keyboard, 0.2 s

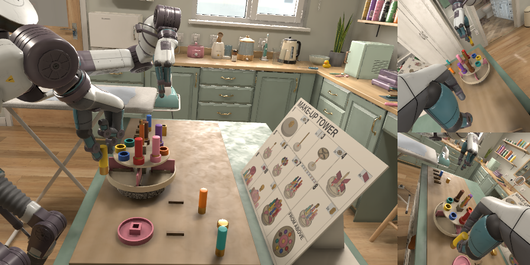R -188 311 605, 2 100 3, 53 -4 84, 4, tips 21 42 153, 24 76 155, 9 55 79. L -107 283 1019, 0 100 1, -17 -1 98, 19, tips 21 -30 153, 22 -86 155, 8 -55 93. Camera 1343, 3 39 92, 100 -7 0

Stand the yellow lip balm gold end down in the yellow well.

R> d1 r19 w46 x4
